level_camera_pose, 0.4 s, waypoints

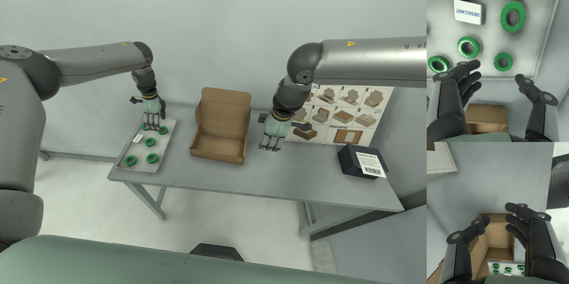R 200 464 380, 3 99 14, -23 15 -96, 27, tips 0 -23 145, 23 22 146, 0 21 146, -23 21 147. L -252 537 549, -1 100 0, 21 1 98, 62, tips 0 41 145, 23 -39 147, 0 -39 147, -23 -39 147. Base. Camera 619, 0 78 63, 100 0 0
R550616345503599514477515404027t500500500i500500500m500500500r500500500 L437634387499600500521501598062t500500500i500500500m500500500r500500500 B500500500

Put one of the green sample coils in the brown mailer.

R550616345503599514477514404027m500499499 L437635387499600500521501598062t500499500i500501500m500501500 B506507501
